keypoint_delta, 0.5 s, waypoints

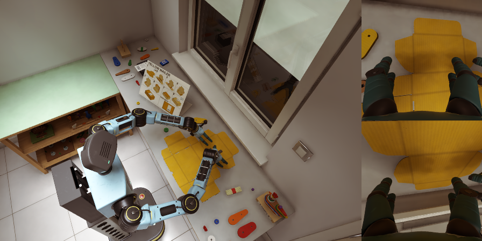R 243 1345 632, 36 86 37, -51 -15 85, 112, tips 19 -66 131, 19 66 131, -19 66 131, -19 -66 131. L 158 1349 788, 51 86 11, 44 -15 -88, 112, tips 19 66 131, 19 -66 131, -19 -66 131, -19 66 131. Base. Camera 2197, 0 83 56, 100 0 0

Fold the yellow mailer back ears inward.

R500540500t500500500i500500500m500500500r500500500 L502540499490503520509496482t500487500i500513500m500513500r500487500 B500500500
